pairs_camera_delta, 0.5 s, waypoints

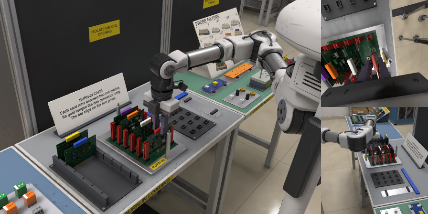R -3 70 1080, -5 85 52, 76 38 -54, 23. Base. Camera 737, 5 -85 -52

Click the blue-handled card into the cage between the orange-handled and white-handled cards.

position x=-60 y=-21 z=-34 rotation rx=+0.1 ry=+0.0 rz=+0.0 | base forward=+1 left=+0 turn_left=+0.0
